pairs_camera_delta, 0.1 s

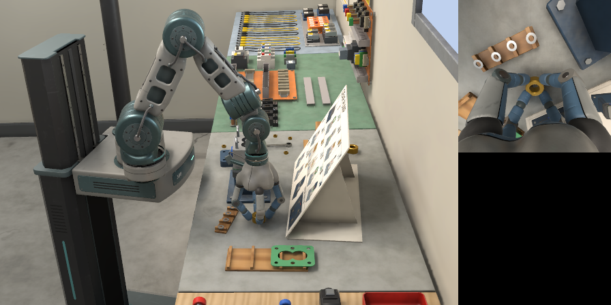R 79 164 1666, 5 89 44, 100 -7 3, 32, tips 0 -25 157, 25 0 157, 0 25 157, -23 0 156. Base. Camera 1713, -5 -90 -44

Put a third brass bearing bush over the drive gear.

position x=-1 y=-30 z=-12 rotation rx=+0.0 ry=+0.3 rz=+0.0 grip=-15 thumb thumb_x=+0 thumb_y=+5 thumb_z=-2 index index_x=-8 index_y=+0 index_z=-3 middle middle_x=+0 middle_y=-8 middle_z=-3 ring ring_x=+7 ring_y=+0 ring_z=-3 | base forward=+0 left=+0 turn_left=+0.0
